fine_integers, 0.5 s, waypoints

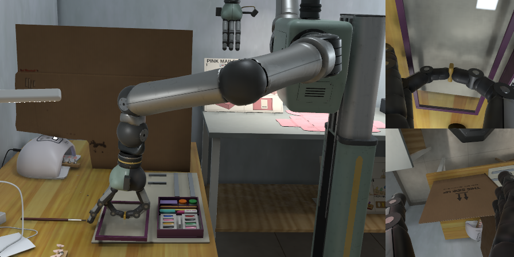R 280 -250 433, 0 0 -100, 0 100 0, 126, tips 0 -75 145, 23 74 147, 0 74 147, -23 74 147. L 568 381 31, 10 0 -100, -99 -8 -10, 1, tips 0 11 128, 23 -84 143, 0 -7 130, -23 -82 143. Base. Camera 385 1426 565, 1 -96 -27, -100 -2 3
27957,-24973,43298,-2,-31391,-2,12610,0,-7531,14509,2303,7365,14673,0,7365,14673,-2303,7365,14673,56822,38050,3112,-22559,20860,-1039,68,0,1131,12819,2303,-8396,14313,0,-708,12963,-2303,-8225,14310,0,0,0

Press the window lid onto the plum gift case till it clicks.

27876,-24982,43317,-1,-31396,-8,12610,0,-7528,14510,2303,7361,14675,0,7361,14675,-2303,7361,14675,48231,35149,4536,-22548,20870,-1042,0,0,328,12271,2303,-8807,14001,0,608,12154,-2303,-7910,14425,-10,9,-3
